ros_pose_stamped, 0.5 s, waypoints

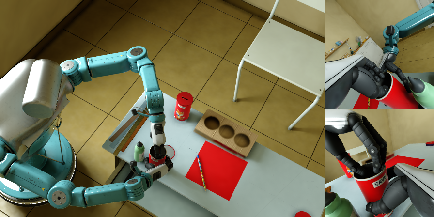R 693 137 67, -48 67 -57, 81 59 0, 65, tips 16 8 124, 21 87 125, 4 88 125. L 691 135 137, 17 -17 -97, -69 69 -24, 21, tips 15 -29 124, 21 -65 125, 4 -65 125. Camera 1012 -573 1669, -22 49 -84, 86 51 7
right_pose: {position: {x: 0.6931, y: 0.1369, z: 0.0667}, orientation: {x: -0.403, y: -0.790, z: -0.211, w: 0.411}}
right_gripper: {position: 0.0646}
right_thumb: {thumb_x: 0.0155, thumb_y: 0.0077, thumb_z: 0.1243}
right_index: {index_x: 0.0211, index_y: 0.0870, index_z: 0.1254}
right_middle: {middle_x: 0.0042, middle_y: 0.0877, middle_z: 0.1254}
left_pose: {position: {x: 0.6907, y: 0.1350, z: 0.1371}, orientation: {x: -0.380, y: 0.917, z: -0.113, w: 0.046}}
left_gripper: {position: 0.0206}
left_thumb: {thumb_x: 0.0151, thumb_y: -0.0290, thumb_z: 0.1242}
left_index: {index_x: 0.0210, index_y: -0.0646, index_z: 0.1251}
left_middle: {middle_x: 0.0040, middle_y: -0.0646, middle_z: 0.1251}

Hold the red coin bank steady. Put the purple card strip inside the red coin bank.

right_pose: {position: {x: 0.6929, y: 0.1367, z: 0.0660}, orientation: {x: -0.403, y: -0.790, z: -0.211, w: 0.411}}
right_gripper: {position: 0.0695}
right_thumb: {thumb_x: 0.0157, thumb_y: 0.0046, thumb_z: 0.1242}
right_index: {index_x: 0.0211, index_y: 0.0899, index_z: 0.1254}
right_middle: {middle_x: 0.0041, middle_y: 0.0905, middle_z: 0.1254}
left_pose: {position: {x: 0.6719, y: 0.1471, z: 0.1771}, orientation: {x: -0.380, y: 0.917, z: -0.113, w: 0.045}}
left_gripper: {position: 0.0203}
left_thumb: {thumb_x: 0.0150, thumb_y: -0.0301, thumb_z: 0.1243}
left_index: {index_x: 0.0211, index_y: -0.0654, index_z: 0.1251}
left_middle: {middle_x: 0.0040, middle_y: -0.0645, middle_z: 0.1251}
